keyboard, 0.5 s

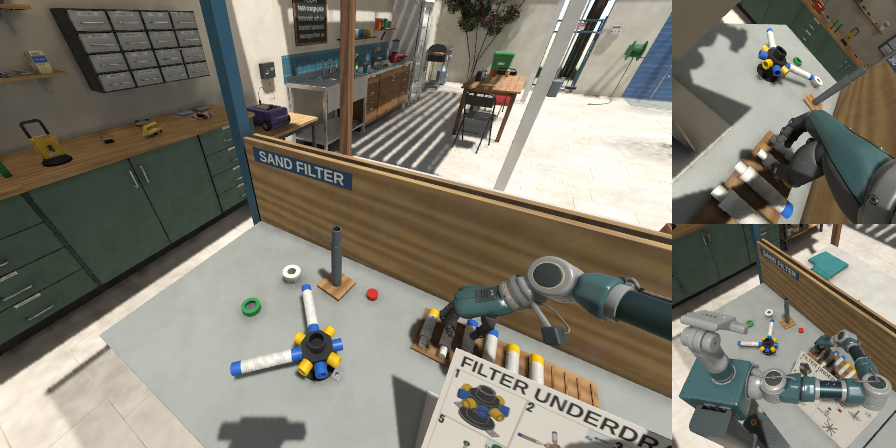R 283 557 325, 1 100 -1, -94 2 33, 30, tips 15 25 124, 24 70 126, 6 70 125, -10 40 66, -21 39 60. Base. Camera 684, 0 61 79, 100 0 0

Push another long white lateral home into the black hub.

> d32 f51 w2 e9 j1 x1
